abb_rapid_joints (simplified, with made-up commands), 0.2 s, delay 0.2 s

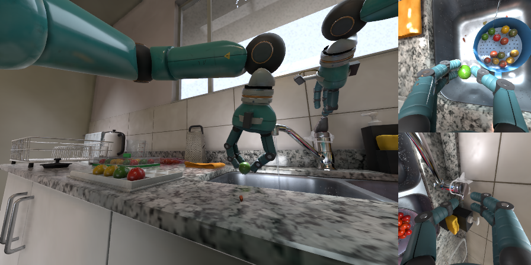R joints 137 59 -81 90 62 -73 67, 717 -111 372, 82 0 -57, 57 -1 82, 21, tips 0 -20 145, 12 19 147, -12 19 147. L joints 141 55 -93 114 -93 91 -11, 517 103 203, 41 25 -88, -9 -95 -31, 19, tips 0 20 145, 12 -15 146, -12 -19 147. Torso joints 350. Base. Head 29 -9. Camera 165 41 227, 86 48 15, 49 -87 0
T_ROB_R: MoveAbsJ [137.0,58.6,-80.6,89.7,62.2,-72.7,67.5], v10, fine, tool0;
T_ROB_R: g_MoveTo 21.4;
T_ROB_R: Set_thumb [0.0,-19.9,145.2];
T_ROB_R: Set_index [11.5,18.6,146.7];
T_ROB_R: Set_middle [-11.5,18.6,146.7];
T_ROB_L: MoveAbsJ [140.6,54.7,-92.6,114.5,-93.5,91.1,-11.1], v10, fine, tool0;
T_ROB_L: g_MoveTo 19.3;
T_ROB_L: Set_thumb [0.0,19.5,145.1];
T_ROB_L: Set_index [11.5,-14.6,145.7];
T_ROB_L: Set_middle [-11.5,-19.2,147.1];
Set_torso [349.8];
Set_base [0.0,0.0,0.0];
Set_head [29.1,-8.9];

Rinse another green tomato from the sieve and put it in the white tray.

T_ROB_R: MoveAbsJ [137.1,58.5,-80.6,89.6,62.2,-72.8,67.5], v10, fine, tool0;
T_ROB_R: g_MoveTo 21.8;
T_ROB_R: Set_thumb [0.0,-19.6,145.2];
T_ROB_R: Set_index [11.5,18.3,146.3];
T_ROB_R: Set_middle [-11.5,18.3,146.3];
T_ROB_L: MoveAbsJ [145.2,68.5,-88.6,127.1,-81.9,93.4,-11.8], v300, fine, tool0;
T_ROB_L: g_MoveTo 3.7;
T_ROB_L: Set_thumb [0.0,13.6,143.1];
T_ROB_L: Set_index [11.5,-12.9,144.7];
T_ROB_L: Set_middle [-11.5,-12.1,145.0];
